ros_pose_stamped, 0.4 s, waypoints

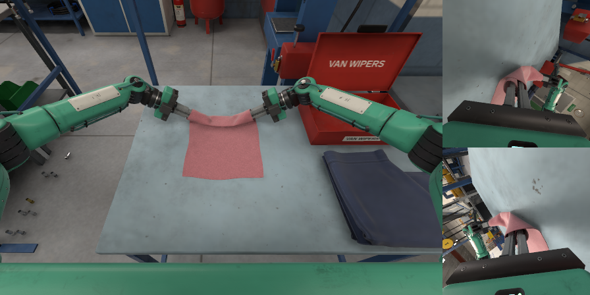R 694 -107 39, -1 85 -52, -26 -50 -82, 6. L 699 113 41, 0 -85 -53, 25 -51 82, 6. Base. Head 0 52. Camera 132 0 572, 61 0 -79, 0 -100 0
right_pose: {position: {x: 0.6940, y: -0.1070, z: 0.0391}, orientation: {x: -0.865, y: 0.112, z: 0.066, w: 0.485}}
right_gripper: {position: 0.0062}
left_pose: {position: {x: 0.6992, y: 0.1129, z: 0.0414}, orientation: {x: 0.867, y: 0.111, z: -0.060, w: 0.482}}
left_gripper: {position: 0.0062}
base: {forward: 0.0000, left: 0.0000, turn_left: 0.000}
head: {pan: -0.001, tilt: 0.908}

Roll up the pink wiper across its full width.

right_pose: {position: {x: 0.6941, y: -0.1428, z: 0.0620}, orientation: {x: -0.865, y: 0.112, z: 0.066, w: 0.485}}
right_gripper: {position: 0.0081}
left_pose: {position: {x: 0.6991, y: 0.1499, z: 0.0635}, orientation: {x: 0.867, y: 0.111, z: -0.059, w: 0.482}}
left_gripper: {position: 0.0081}
